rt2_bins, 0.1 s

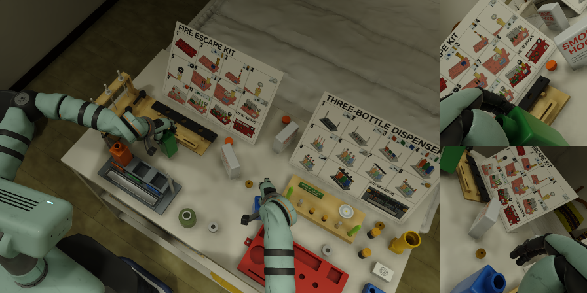R 564 -325 162, 0 0 -100, 85 52 0, 71, tips 12 -3 105, 20 81 106, 5 81 106. L 587 57 134, 1 0 -100, -99 14 -1, 39, tips 13 -13 105, 20 -64 105, 6 -64 105. Base. Camera 203 -406 1192, 38 25 -89, 54 -84 0

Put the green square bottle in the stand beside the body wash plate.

0 128 128 128 128 128 128 30 128 128 128 128 128 128 128 128 128 113 131 136 128 128 132 179 128 128 128 128 128 128 128 128 128 128 128 128
